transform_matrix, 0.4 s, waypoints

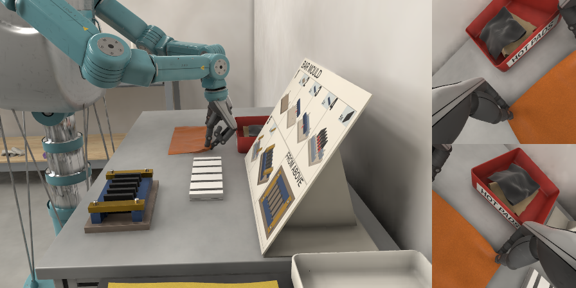R 489 -165 21, -53 -1 -85, 85 1 -53, 0, tips 15 40 125, 17 53 126, 6 45 63. L 487 57 21, -52 -1 -85, -85 -1 52, 0, tips 15 -40 125, 16 -53 126, 7 -45 63. Base. Camera 508 -1170 383, 0 94 -34, 100 -1 -3
right matrix: -0.012 0.849 -0.529 0.489 1.000 0.010 -0.007 -0.165 -0.001 -0.529 -0.849 0.021; gripper: 0.000; thumb: 0.015 0.040 0.125; index: 0.017 0.053 0.126; middle: 0.006 0.045 0.063
left matrix: 0.018 -0.853 -0.522 0.487 -1.000 -0.014 -0.012 0.057 0.003 0.522 -0.853 0.021; gripper: 0.000; thumb: 0.015 -0.040 0.125; index: 0.016 -0.053 0.126; middle: 0.007 -0.045 0.063
base: 0.000 0.000 0.000

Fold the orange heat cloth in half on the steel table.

right gripper: 0.009; thumb: 0.016 0.027 0.124; index: 0.015 0.066 0.125; middle: 0.006 0.042 0.073
left matrix: 0.018 -0.848 -0.530 0.487 -1.000 -0.015 -0.009 0.057 0.000 0.530 -0.848 0.021; gripper: 0.009; thumb: 0.016 -0.028 0.124; index: 0.015 -0.069 0.126; middle: 0.007 -0.045 0.072
